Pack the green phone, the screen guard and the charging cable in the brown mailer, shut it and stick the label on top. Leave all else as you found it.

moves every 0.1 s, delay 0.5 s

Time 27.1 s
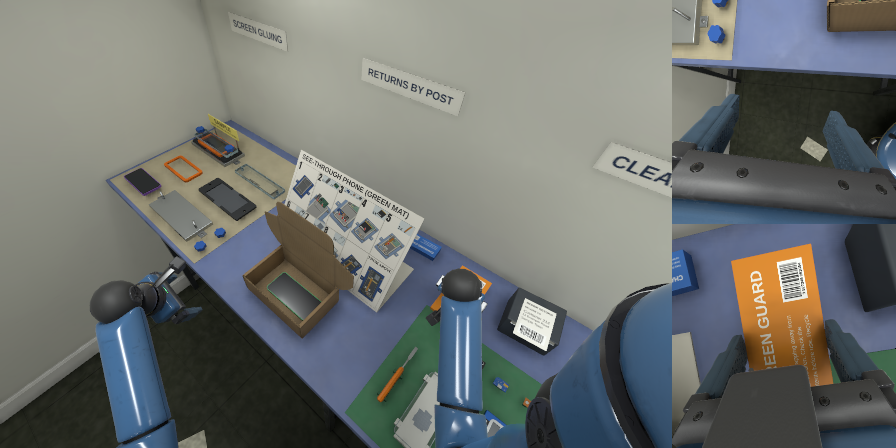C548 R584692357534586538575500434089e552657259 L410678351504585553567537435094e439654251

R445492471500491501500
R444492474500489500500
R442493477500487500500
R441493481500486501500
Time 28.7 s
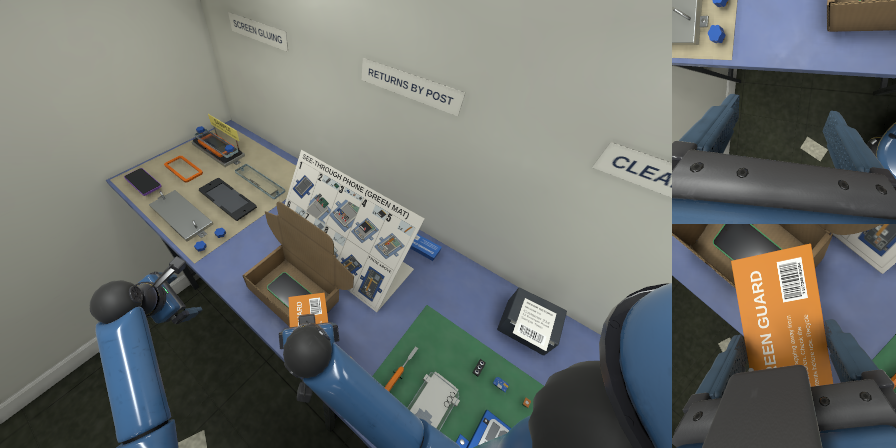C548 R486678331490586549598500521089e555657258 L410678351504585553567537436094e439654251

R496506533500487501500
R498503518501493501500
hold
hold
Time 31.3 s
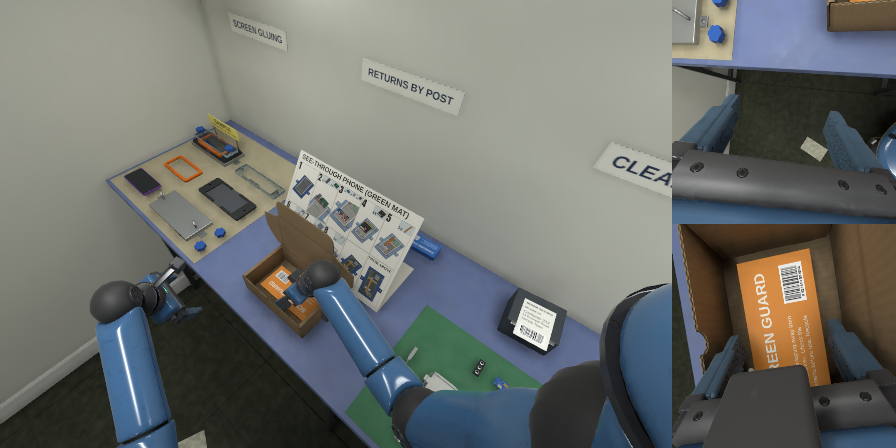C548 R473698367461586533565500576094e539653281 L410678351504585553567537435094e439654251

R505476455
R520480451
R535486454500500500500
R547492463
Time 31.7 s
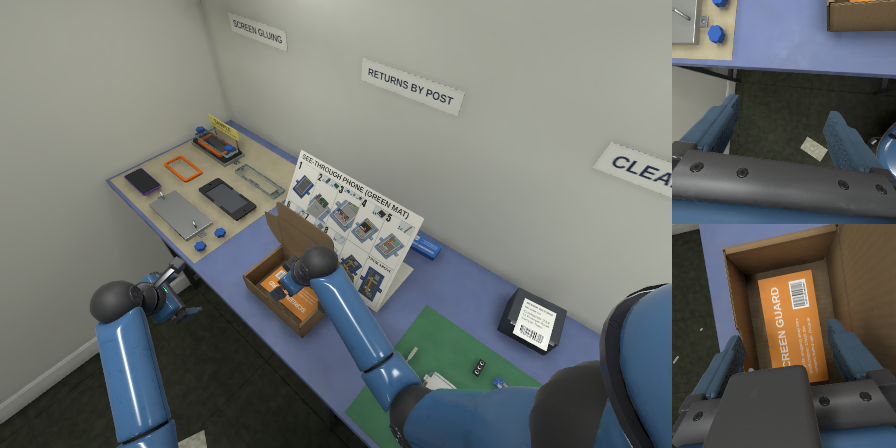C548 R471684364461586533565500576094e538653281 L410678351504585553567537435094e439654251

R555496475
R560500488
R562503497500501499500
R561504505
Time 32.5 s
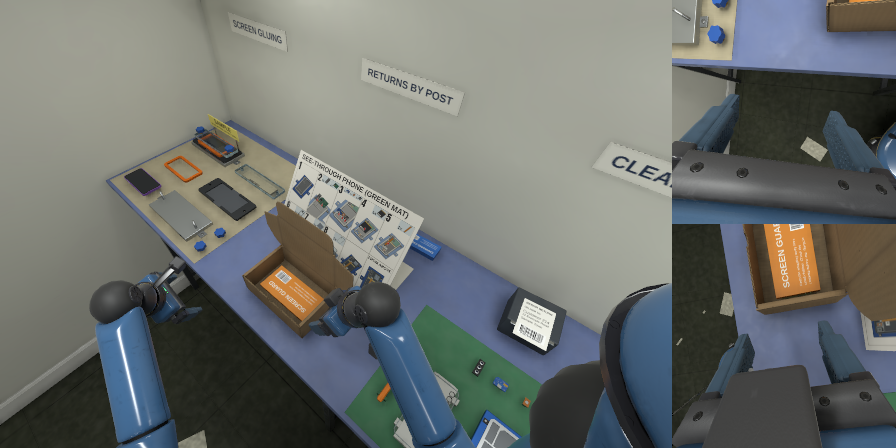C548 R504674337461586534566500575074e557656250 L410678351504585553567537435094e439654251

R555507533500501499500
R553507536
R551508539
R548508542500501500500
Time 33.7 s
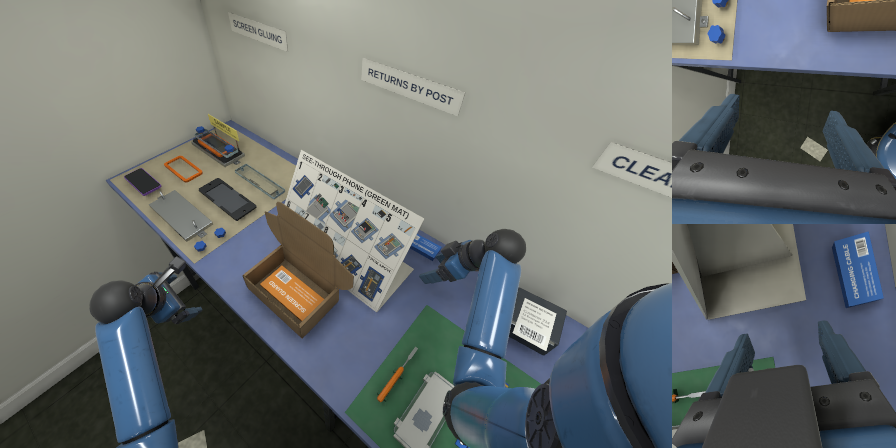C548 R571683379461586534567501574074e564652287 L410678351504585553567537435094e439654251

R492522522
R493514510
hold
hold
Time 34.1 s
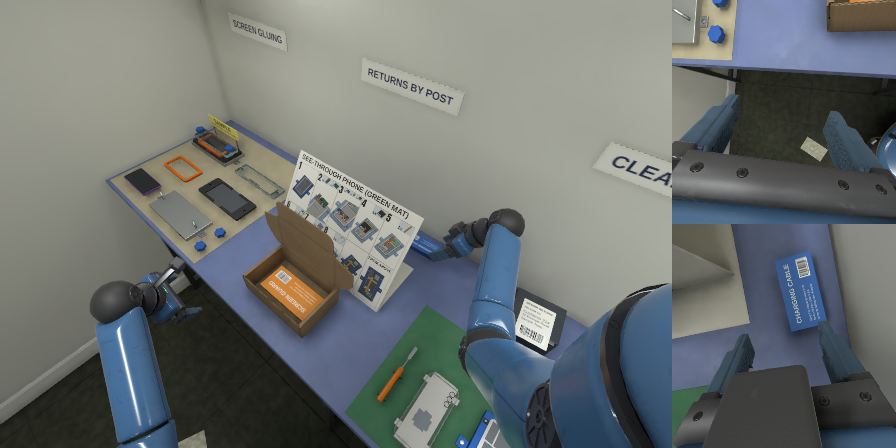C548 R579691399461586535568501574074e570644303 L410678351504585553567537436094e439654251

R500500500500501500500
hold
R500500500
R500500500500500500497
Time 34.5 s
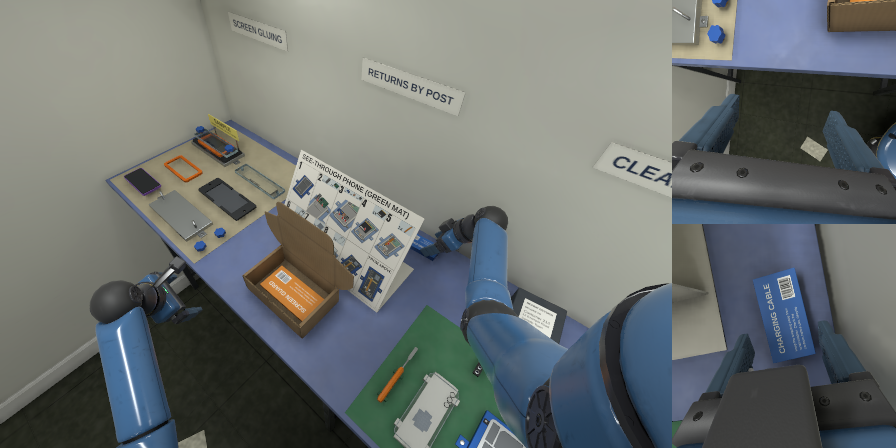C548 R577699408462586535568500573074e572637313 L410678351504585553567537435094e439654251

R497505504
R494510508
R493511509
R494510508
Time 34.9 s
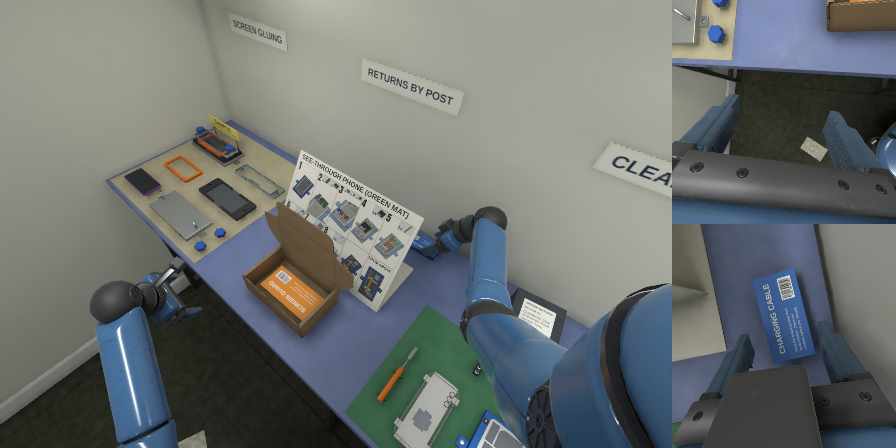C548 R577699408462586535569500573074e572637313 L410678351504585553567537435094e439654251

R493510507
R493509506
R496505503
hold
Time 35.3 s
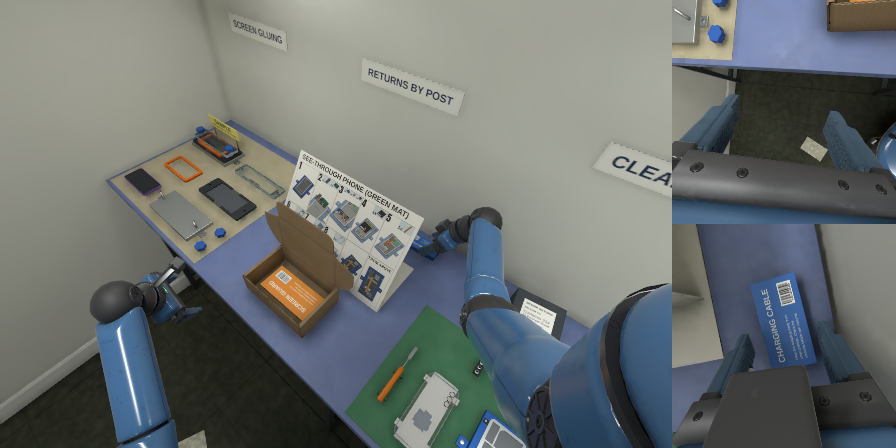C548 R575702410462586535569500573071e572635315 L410678351504585553567537436094e439654251

R500500500500500500497
hold
hold
hold
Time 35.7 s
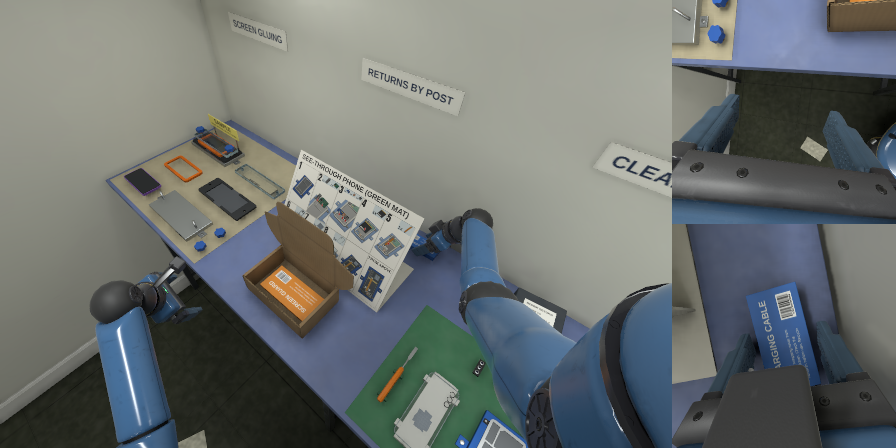C548 R572706413462586535569500573071e571632319 L410678351504585553567537435094e439654251

R500500499500500500497
hold
R500499500500500500497
R500499500
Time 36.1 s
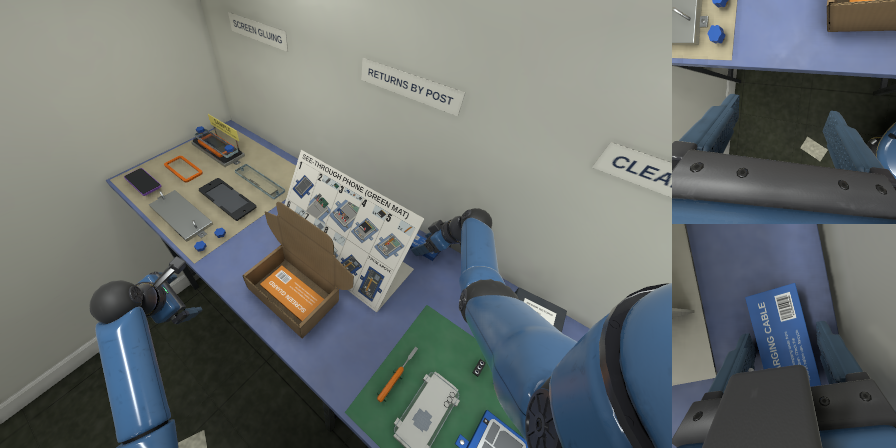C548 R572706413462586535569500573068e571631320 L410678351504585553567537435094e439654251

R500500500500500500497
hold
R500499500500500500497
hold
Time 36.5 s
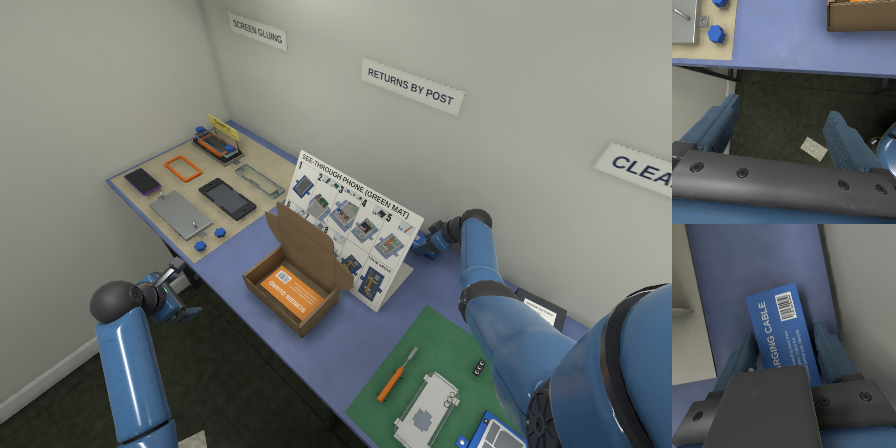C548 R572706413462586535569500573062e571631320 L410678351504585553567537435094e439654251

R500500499500500500497
hold
hold
R500499500500500500497
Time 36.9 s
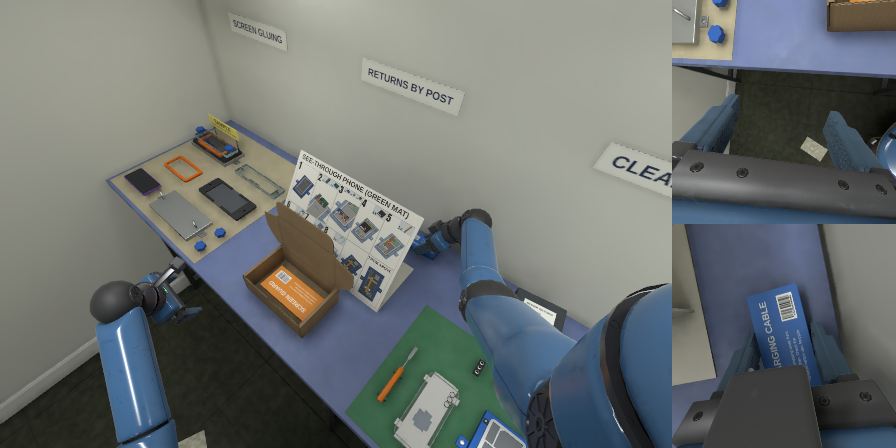C548 R572706413462586535569500573057e571631320 L410678351504585553567537435094e439654251

hold
hold
R503490497
R508479493
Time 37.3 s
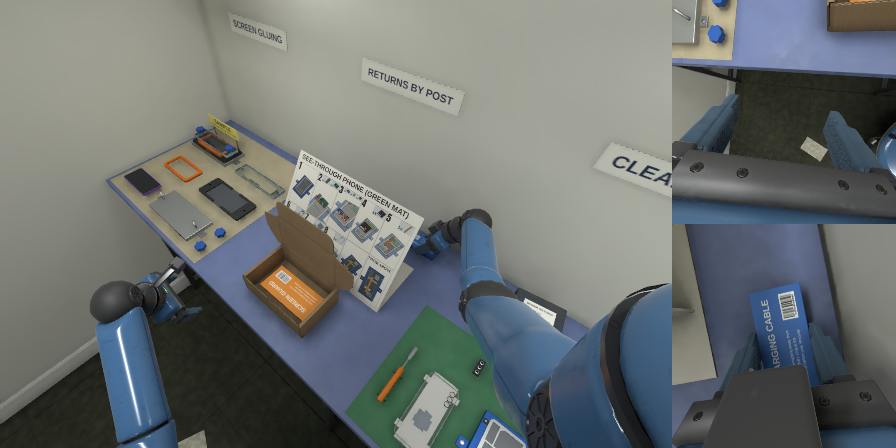C548 R572706413462586535569500573055e571631320 L410678351504585553567537435094e439654251

R517471483
R523467472
R523466461
R518468453500499500500
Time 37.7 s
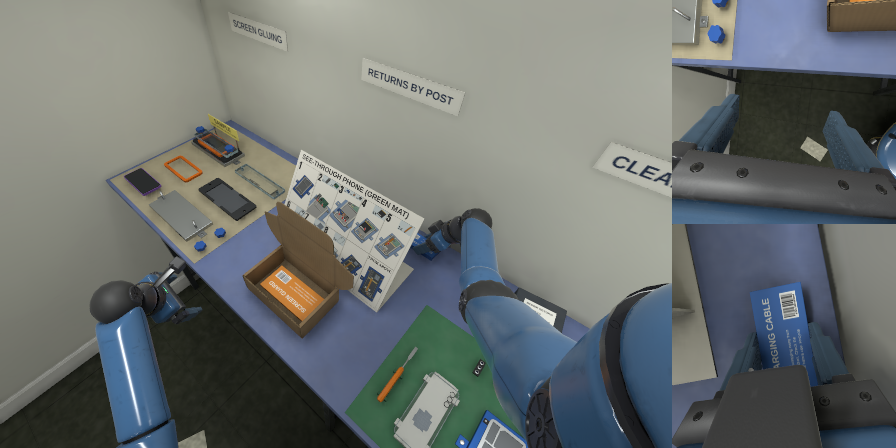C548 R572706413462586535568500573054e571631320 L410678351504585553567537435094e439654251

R507473447
R496477444500498501500
R485481443
R477484445
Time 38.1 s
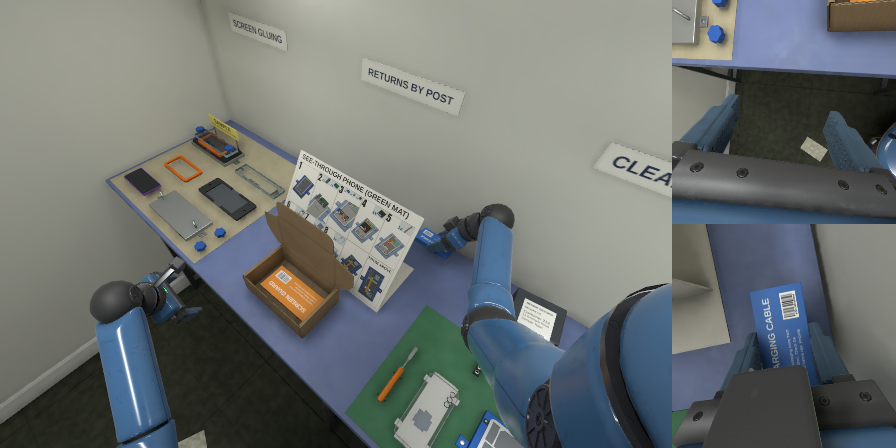C548 R580693404463586535569500573054e572638311 L410678351504585553567537435094e439654251

R468486448
R462488452499499500500
R457490457499498500500
R453492461
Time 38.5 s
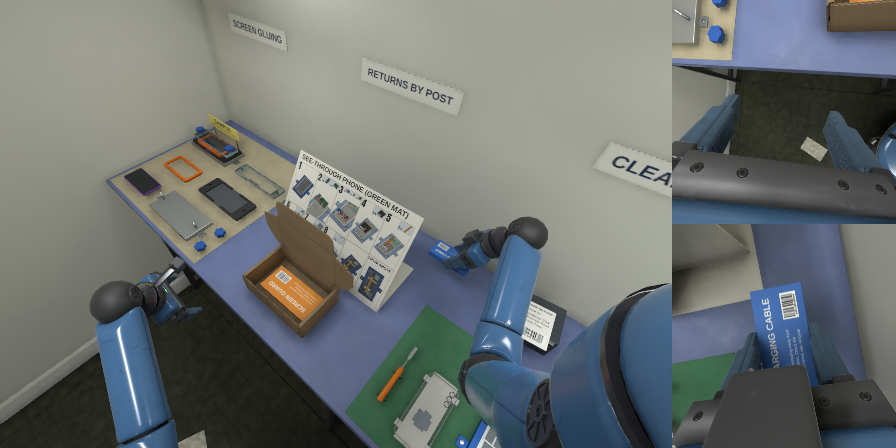C548 R581680377462586535568499574054e567651288 L410678351504585553567537435094e439654251

R448493465500499501500
R446493469
R444493473
R442494477
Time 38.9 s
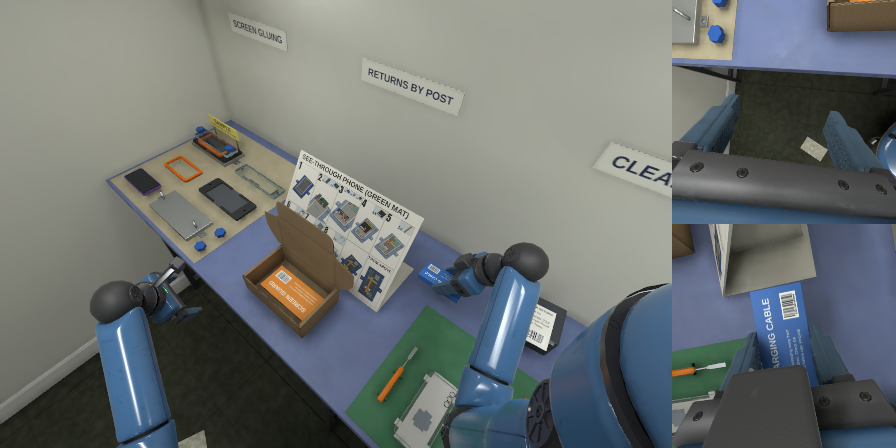C548 R568675358463586535567499574054e559655274 L410678351504585553567537435094e439654251

R440495481500499501500
R439496485
R438497490
R437498494500499501500
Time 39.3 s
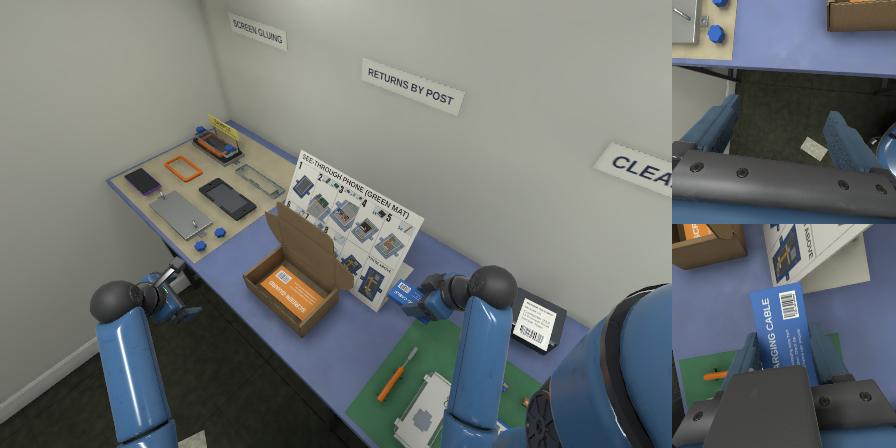C548 R546672343462586534567499575054e551656255 L410678351504585553567537435094e439654251

R437499499
R437500504
R437502511
R439506518
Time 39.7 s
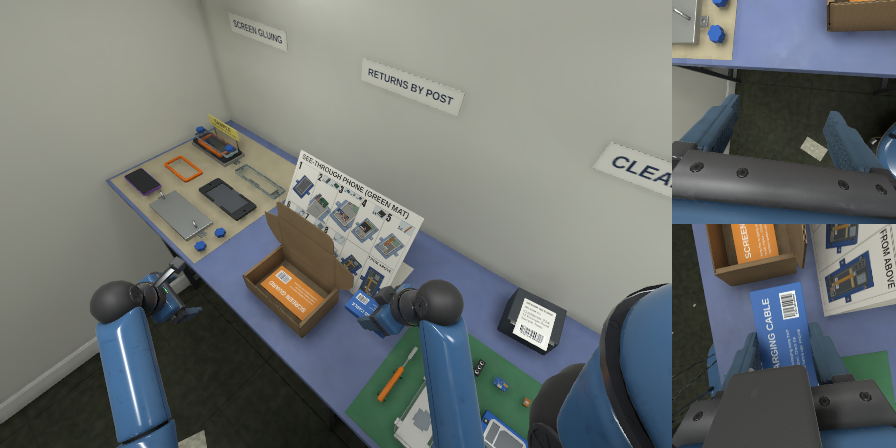C548 R520670336462586534566499575054e554655245 L410678351504585553567537436094e439654251

R446511528
R455515538500499501500
R470520547
R484523551
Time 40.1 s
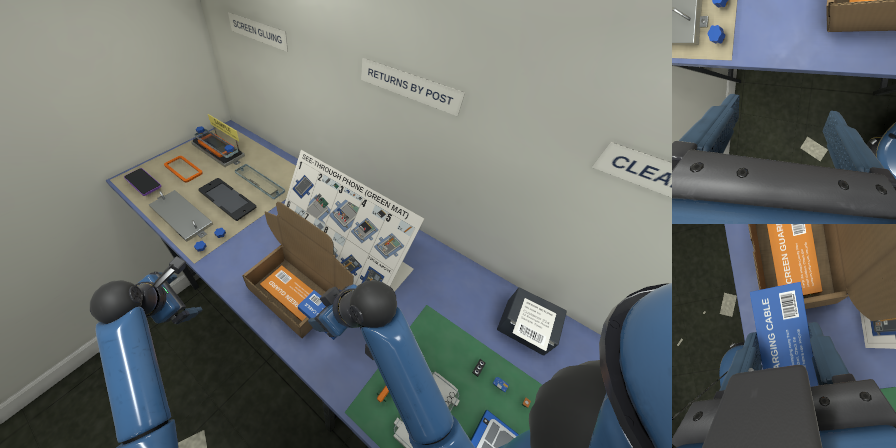C548 R493669336462586534566499575054e555656255 L410678351504585553567537436094e439654251

R495520543
R500515531
R501508516
hold
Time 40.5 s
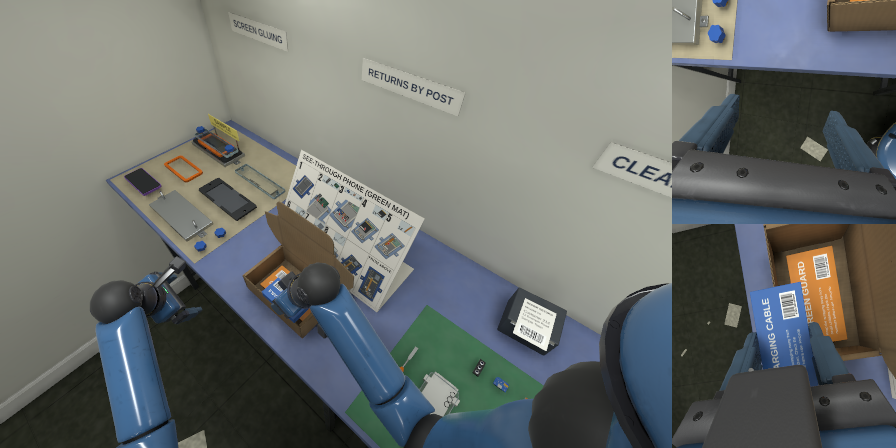C548 R472675349461586534565500576054e543655271 L410678351504585553567537436094e439654251

hold
hold
R502512506500500500490
R505525511500499500490
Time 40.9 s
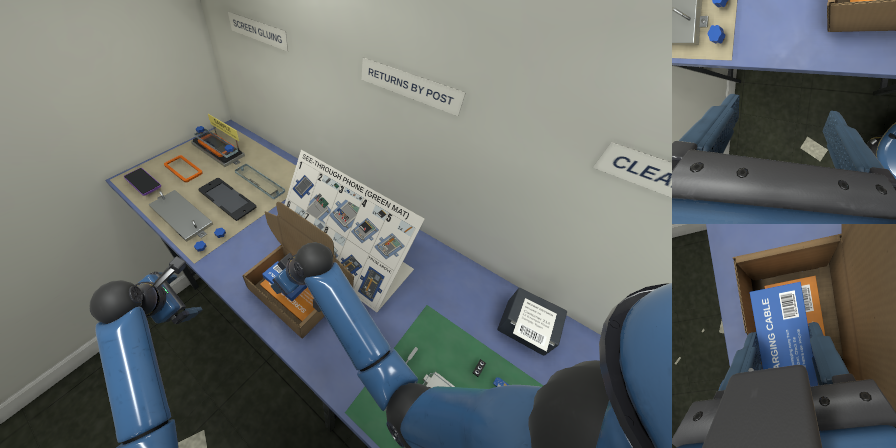C548 R469683365461586533565500576054e537652282 L410678351504585553567537435094e439654251

R505533508500499500490
R502534503
R501526500
R501515500501500500515
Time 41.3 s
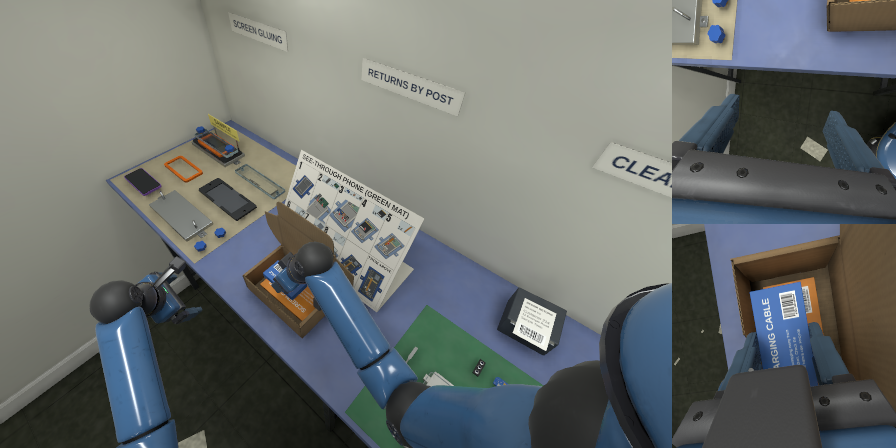C548 R469684366461586534565500576054e537652283 L410678351504585553567537436094e439654251

R500506500
R500502499
hold
hold
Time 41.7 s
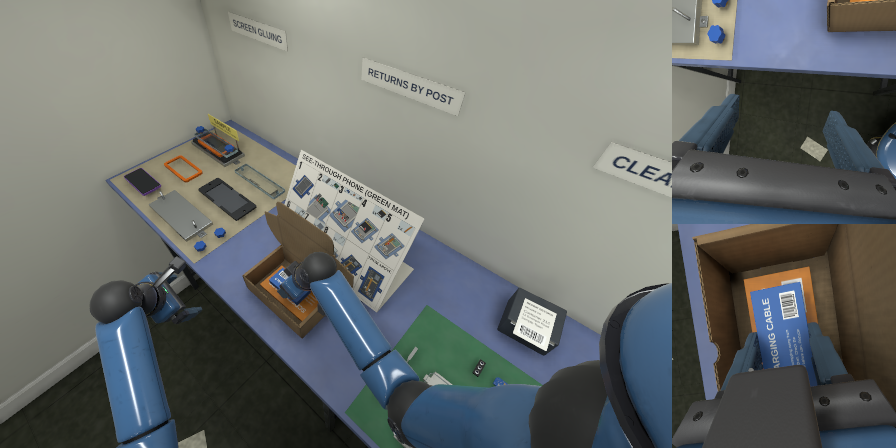C548 R471699369461586533565500576052e538652282 L410678351504585553567537435094e439654251

hold
R499486499
R499473499
R499468498
R500470497499501500467
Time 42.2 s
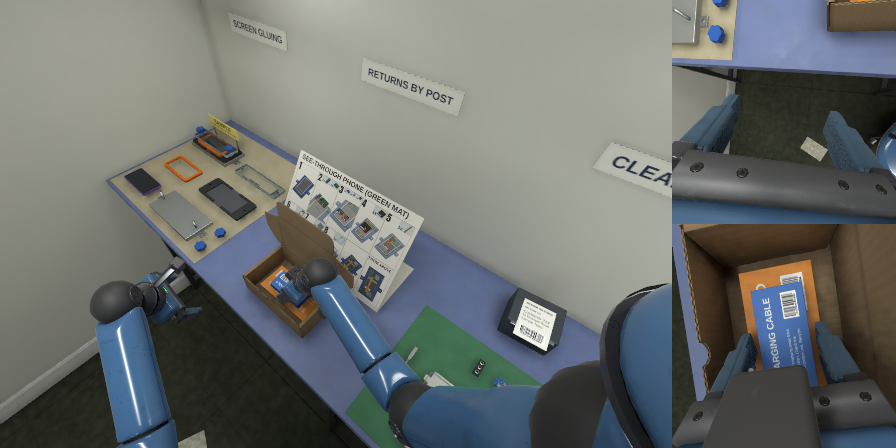C548 R471701369461586534565500576068e538653282 L410678351504585553567537435094e439654251

R507478490499504500500
R516487480499506499500
R528492467500507499500
R538494458500507500500
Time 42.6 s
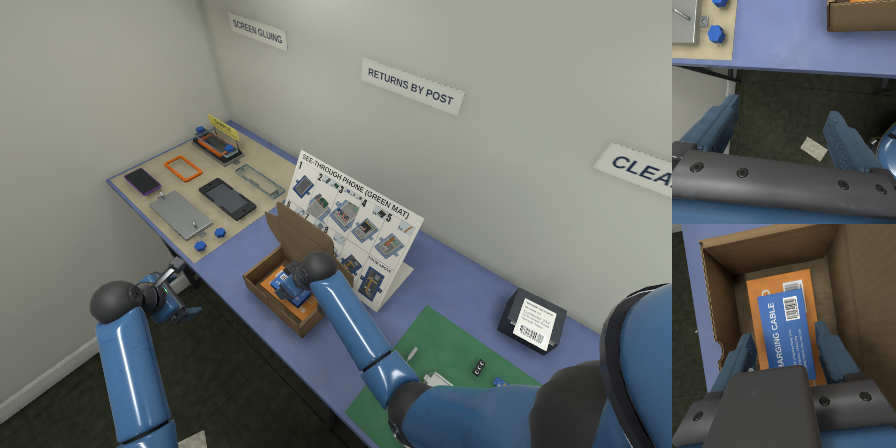C548 R471691369461586534565500576068e537652283 L410678351504585553567537435094e439654251

R544498456499507500500
R547501459499506499500
R551502471500504499500
R553500484500503500500
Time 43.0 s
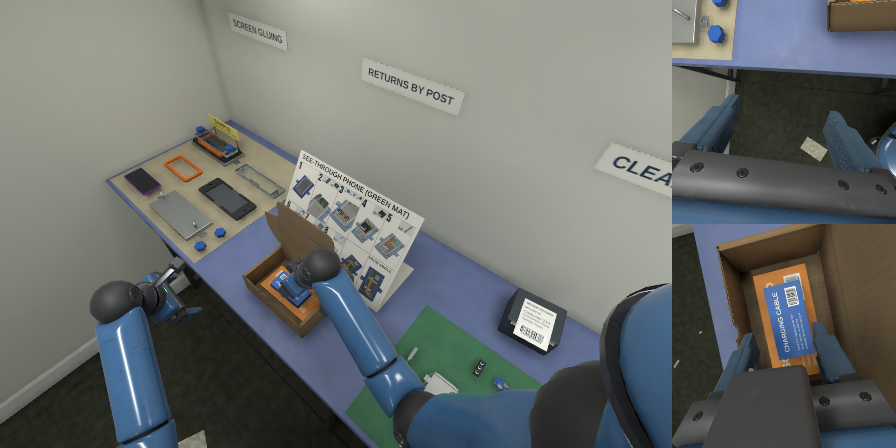C548 R478684360464586536571500571048e542655275 L410678351504585553567537435094e439654251

R544496495499503500500
R532493503
R517495504
R505498502
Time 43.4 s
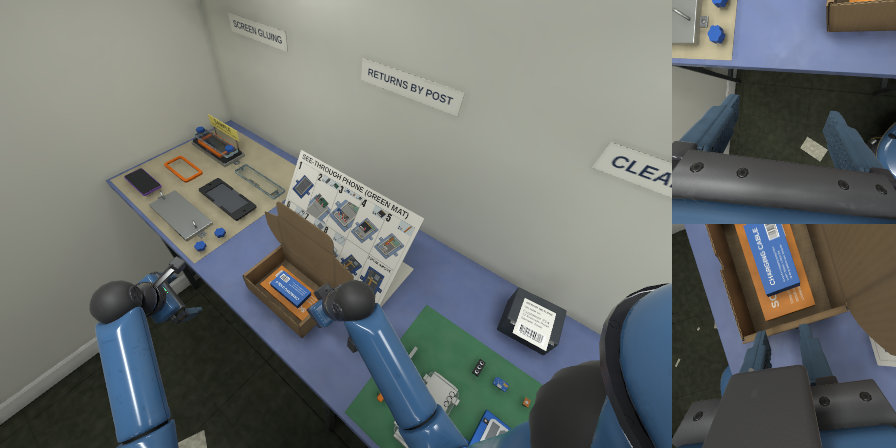C548 R495684345467586538576500565035e553657260 L410678351504585553567537435094e439654252

hold
hold
hold
B500503497
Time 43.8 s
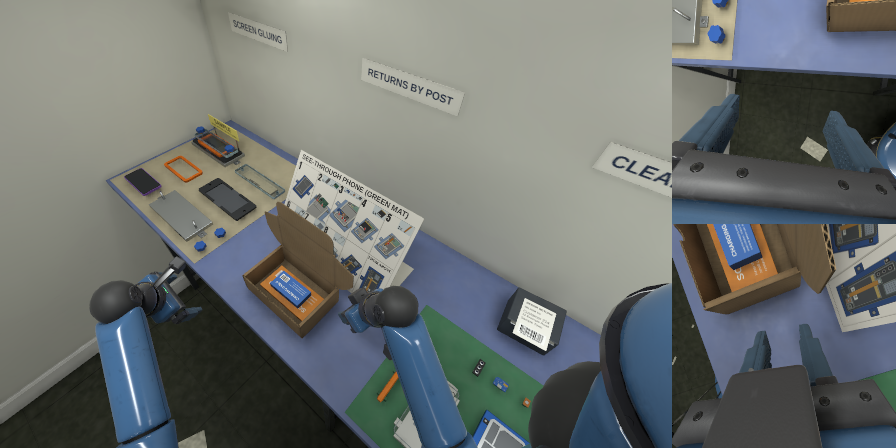C548 R513681343468587539578501563035e556656249 L410678351504585553567537435094e439654251

B500508492
B501514487
B501520481
B501527476
B502532471
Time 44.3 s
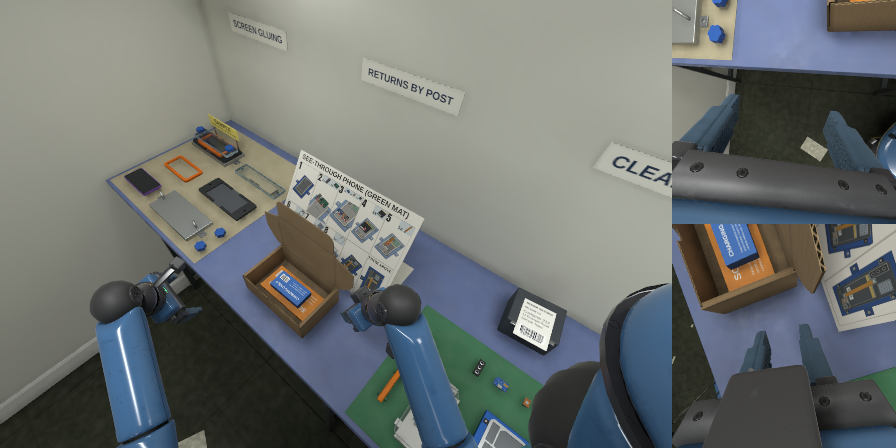C548 R513681343469587539578500563035e556656249 L410678351504585553567537435094e439654251

B503536467
B503540462
B503545458
B504549454
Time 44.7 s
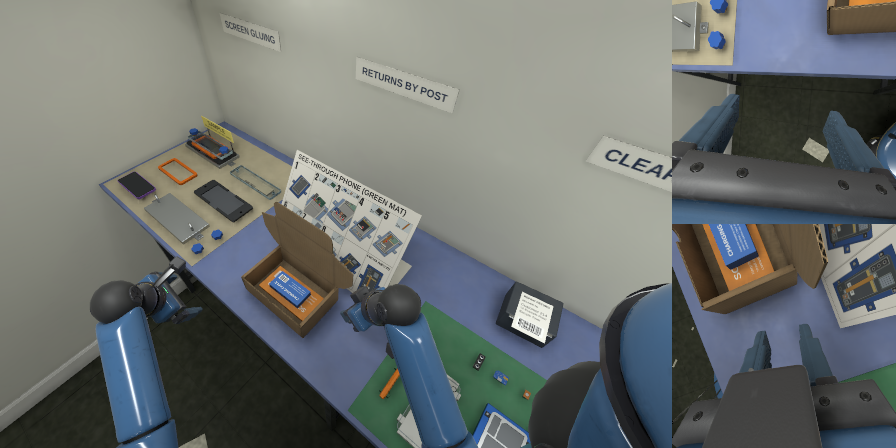C548 R512681343468587539578501563035e555656249 L410678351504585553567537435094e438654251

B505552451
B505555448
B505558446
B506560444
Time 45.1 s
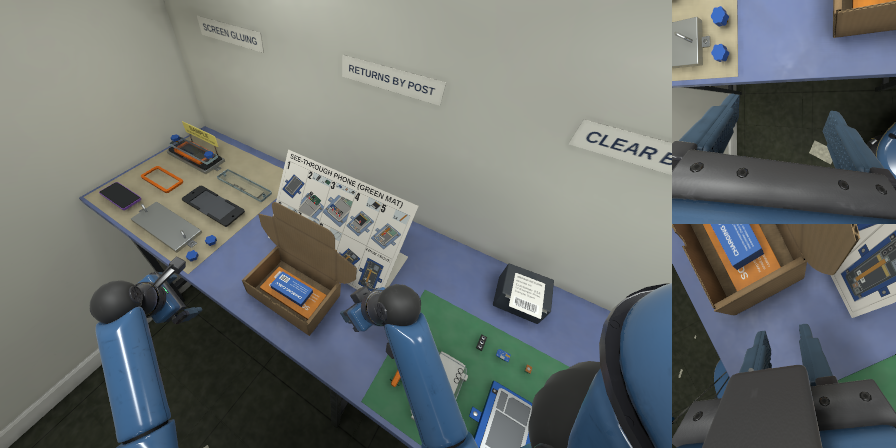C548 R513681343468587539578500563035e556656249 L410678351504585553567537436094e439654251

B506561442
B506562441
B506561442
B506561443
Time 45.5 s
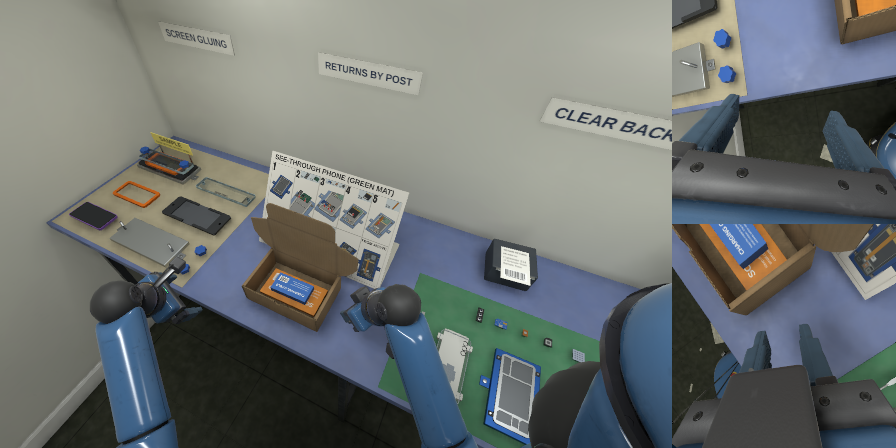C548 R513681343468587539578500563035e556656249 L410678351504585553567537436094e439654252

B505561443
B505560444
B505557446
B505555448
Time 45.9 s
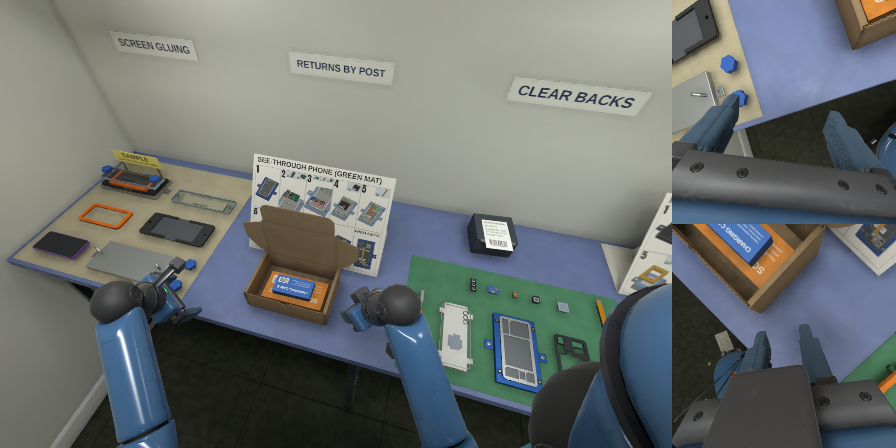C548 R513681343469587539578500563035e556656249 L410678351504585553567537436094e439654251

B504552451
B504548455
B504544458
B503540462
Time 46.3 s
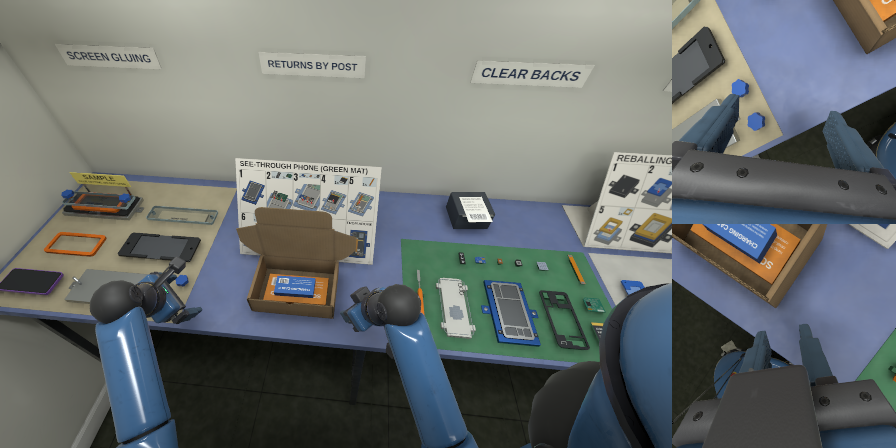C548 R513681343469587539578500563035e554656247 L410678351504585553567537436094e437654252

B502536466
B502531471
B502525476
B501519482
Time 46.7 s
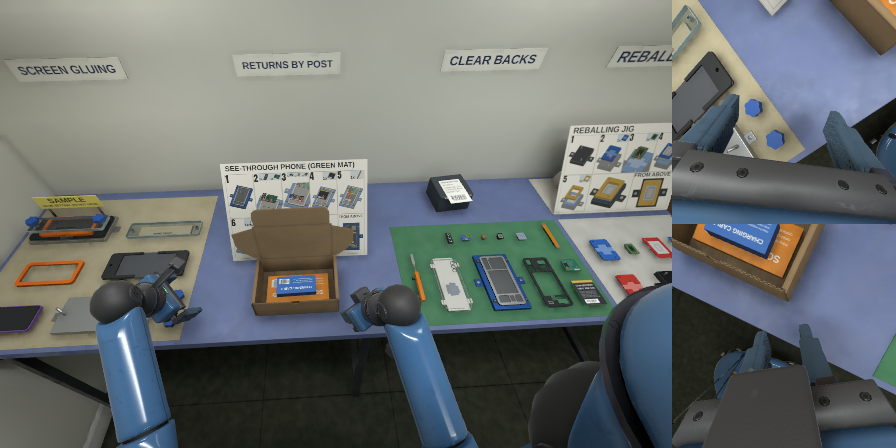C548 R513681343469587539578500563035e557656249 L410678351504585553567537436094e440654251

B500514487
B500508492
hold
hold
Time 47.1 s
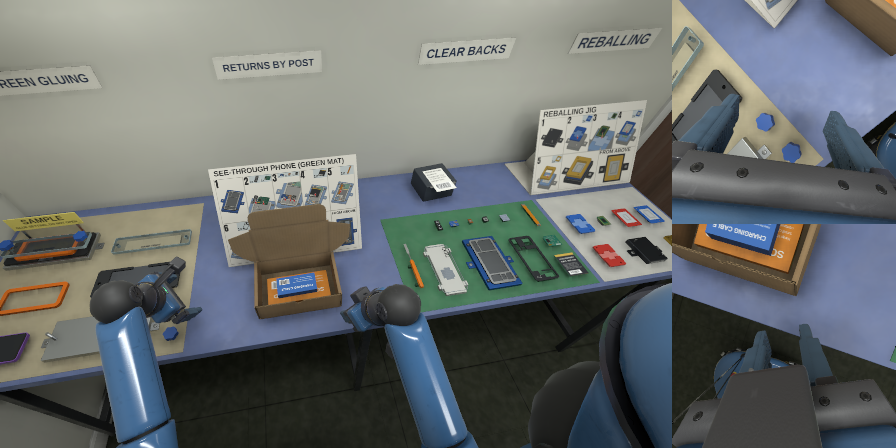C548 R513681343469587539578500563035e556656248 L410678351504585553567537436094e439654252

R501498507499497499500 L503498504499514506500
R500496515498493498500 L505498509499528511460
R499495525497489497500 L505498512499538514460
R500495533497485496500 L505497513500543516460
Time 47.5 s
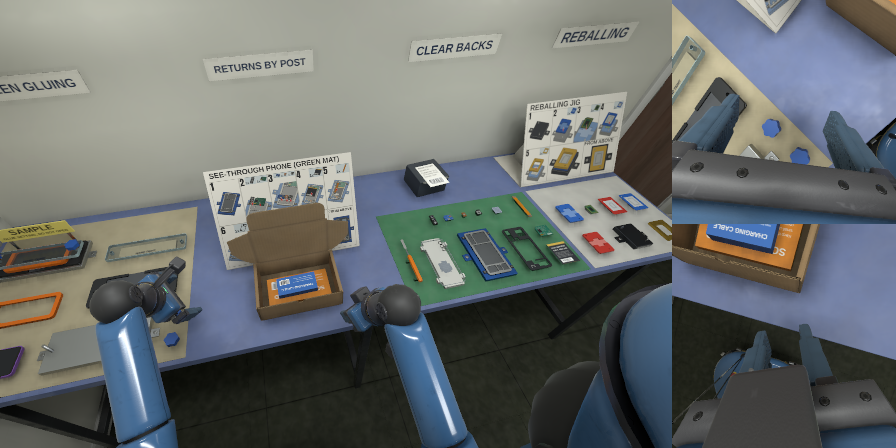C548 R513681343469587539578500563035e557656249 L410678351504585553567537435094e440654251

R504495539497482497500 L505497514502545516500
R507497542496480498500 L507496513503546515500
R509498542497479499500 L508495513504547514460
R510499541498478500500 L507495513506547514464
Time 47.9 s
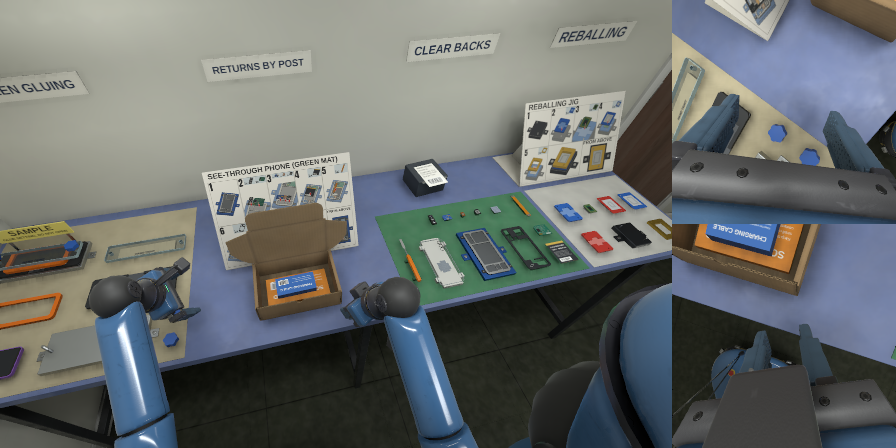C548 R512680346468588536575500566035e554656254 L411677353507586551549541423094e437653255

R510499541498478501500 L506496513507547512500
R509497541499477503500 L506496512508547511500
R508493541500476505500 L506496513510547510500
R506490540501476507500 L507496513512546509500
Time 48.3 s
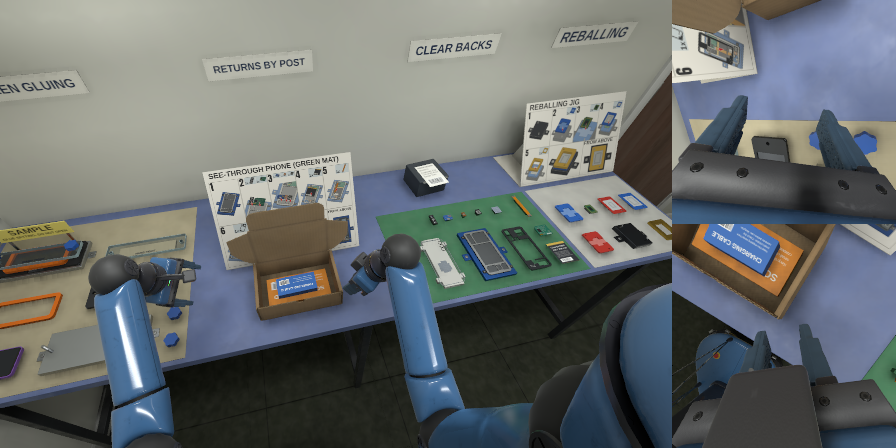C548 R514679363464591522555501584035e550655276 L414676359519588543480547414070e434649264

R504486537502477508500 L507495513513546508500
R502484531503479508500 L507495512514546507500
R500486522503484507500 L506495512516546506500
R499490514502490506500 L506495512517546504500
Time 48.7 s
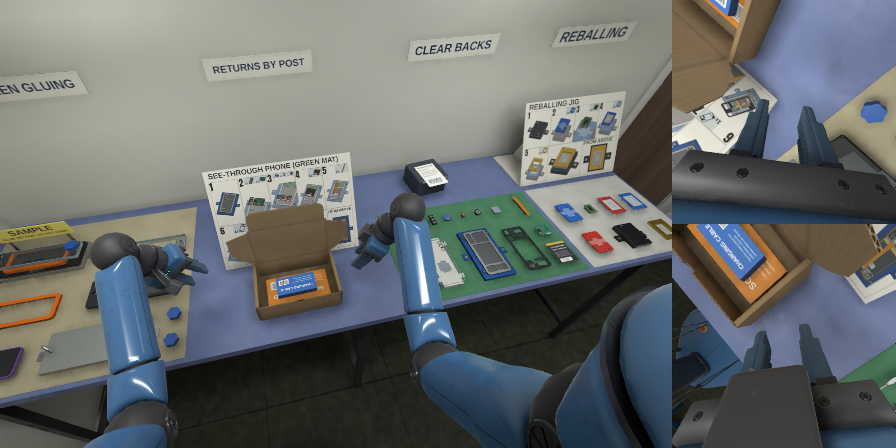C548 R518678381457590506522505597035e549647301 L416674364530589534421544457034e430643274

R499495506501495503500 L506494512518545503500
R500498501 L506494512519544503500
L505495511519539502500
L504496509516531500500
